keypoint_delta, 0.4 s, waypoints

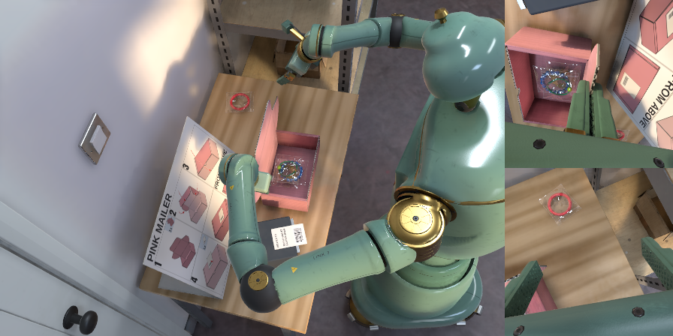R -28 1153 917, -40 84 36, 48 -14 86, 110. L -140 1222 571, 7 97 25, -96 0 27, 2. Base. Camera 2153, -11 88 45, 99 12 0

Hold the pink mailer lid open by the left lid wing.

R417510545506499457475515484 L500500500505500499496500501 B500500500
